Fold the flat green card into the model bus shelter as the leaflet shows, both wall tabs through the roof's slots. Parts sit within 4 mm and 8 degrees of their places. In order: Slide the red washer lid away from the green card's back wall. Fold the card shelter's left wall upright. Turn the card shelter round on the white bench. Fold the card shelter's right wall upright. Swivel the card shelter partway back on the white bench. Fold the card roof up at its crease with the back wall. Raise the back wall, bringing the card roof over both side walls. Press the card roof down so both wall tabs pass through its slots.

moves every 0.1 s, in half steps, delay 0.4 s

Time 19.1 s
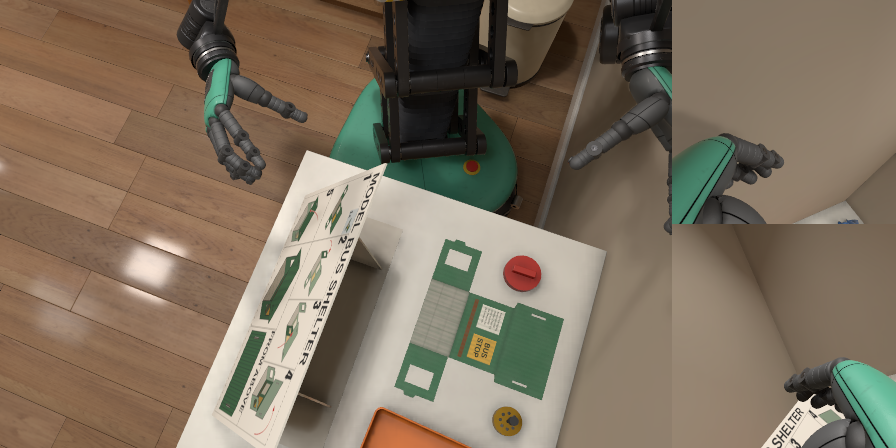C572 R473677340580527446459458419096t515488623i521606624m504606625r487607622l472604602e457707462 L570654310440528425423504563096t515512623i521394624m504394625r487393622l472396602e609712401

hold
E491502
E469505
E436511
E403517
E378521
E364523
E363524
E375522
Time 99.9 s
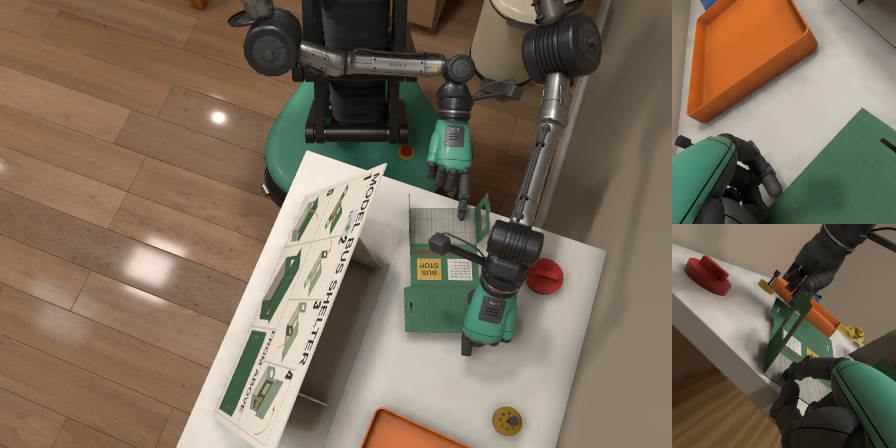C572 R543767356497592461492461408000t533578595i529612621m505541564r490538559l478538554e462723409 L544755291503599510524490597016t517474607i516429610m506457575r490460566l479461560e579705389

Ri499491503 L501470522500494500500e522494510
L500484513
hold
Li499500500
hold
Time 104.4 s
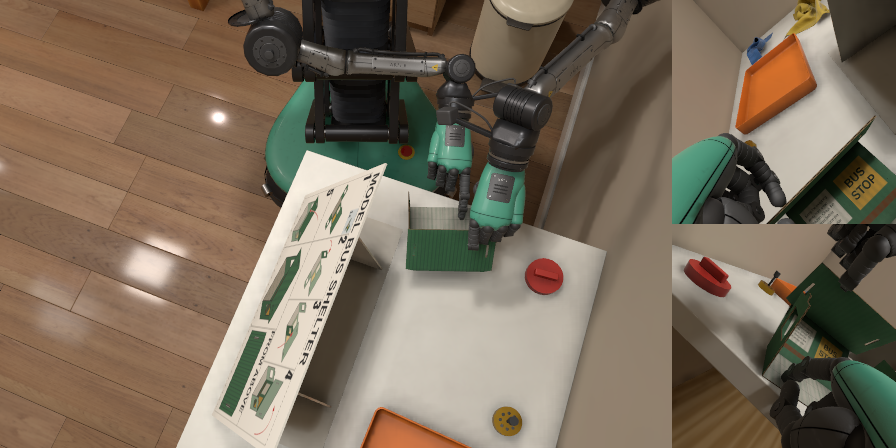C572 R543767356497592461492461408000t533578595i529610621m505541564r490538559l478538554e462723409 L545736325497599486526515596004t518467606i518439608m506456568r490460561l479460556e610700418

L506498489509524497500t499504500i499496500r500500502
L509500486508532494500
L510500484506536496500t499504500i499496500
L509502486505538497500i500498500
L509506486503538499500t500505500i500495500
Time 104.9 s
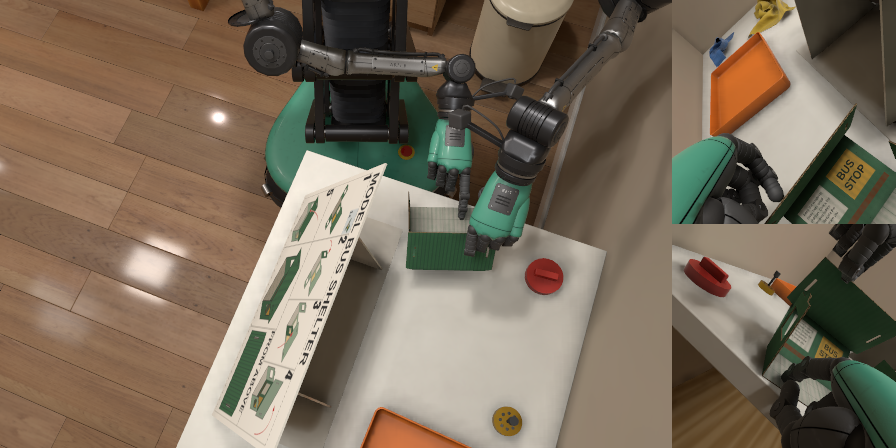C572 R543767356497592461492461408000t533578595i529610621m505541564r490538559l478538554e462723409 L546735324499600497540503591011t518472606i517434608m506456574r490460565l479461559e609698413

L511508487500536500500t500503500i500498500
L513508487499536502500t499506501i499495500
L512510489497536503500
Ri500492502 L510510489494534506500t500503500
L506510496492532510500
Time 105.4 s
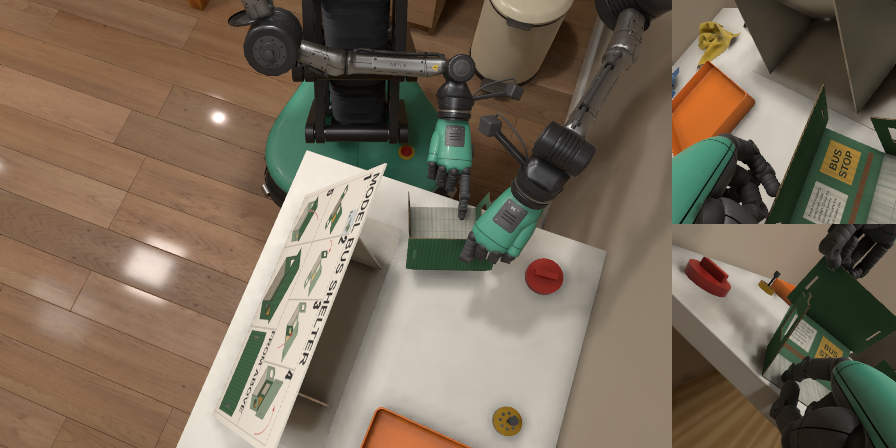C572 R543767356497592461492461408000t533578595i529610621m505541564r490538559l478538554e462723409 L548735320503600502568496573019t517477606i517429608m506456574r490460566l479461559e606697407

L506506525492524516500
L505502559491514520500
Ri499492503 L505510578489506520500
L504518577491502520500e548484584
L501514547496500513500
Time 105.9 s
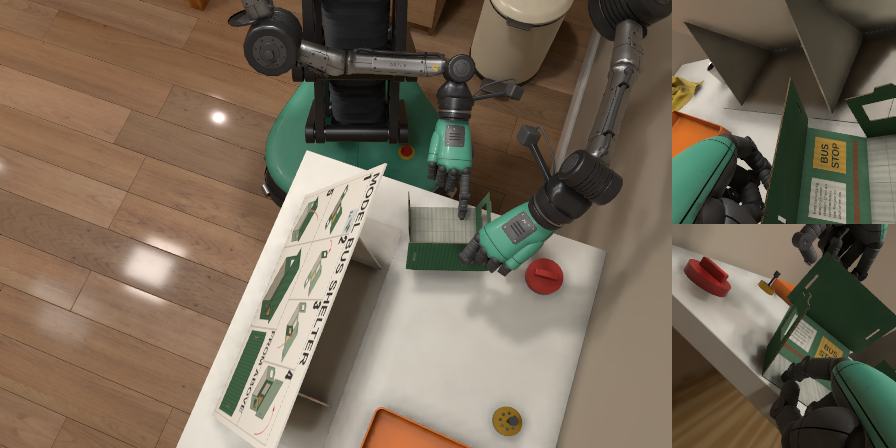C572 R543767356497592461492461408000t533578595i529610621m505541564r490538559l478538554e462723409 L550738318498600498588503548027t516483607i516424608m506456574r490460566l479461559e604698405

Ri499492503 L499506515
hold
Li500499500
hold
L501500496
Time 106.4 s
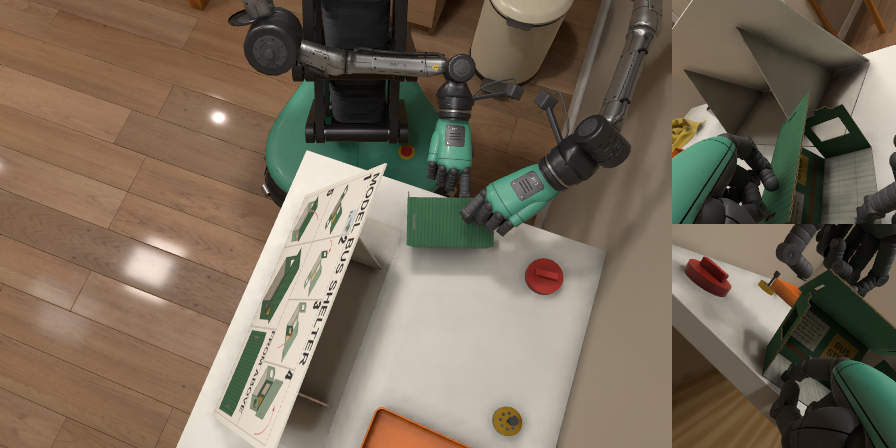C572 R543767356497592461492461408000t533578595i529610621m505541564r490538559l478538554e462723409 L551740334481598490589521541028t517483606i516424608m506456574r490460566l479461559e614696423

L500492481501500496500i500500499
L498486463505498491500
L498484449506498487500i500501500
L499486441507498485500
L497494440507498485500
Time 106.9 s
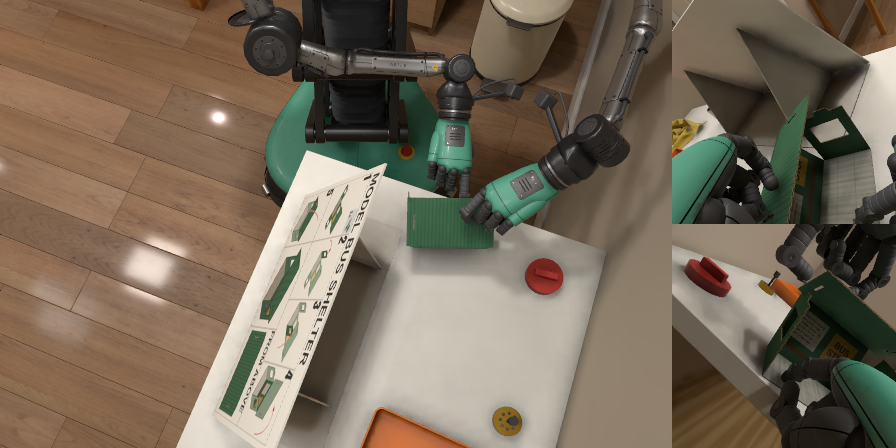C572 R543767356497592461492461408000t533578595i529610621m505541564r490538559l478538554e462723409 L551740334481598491589521541028t517483606i516423608m506456574r490460566l479461559e614696422

L498504442506496487500
L499512453503496491500
L498514468502496494500
L499510483
hold
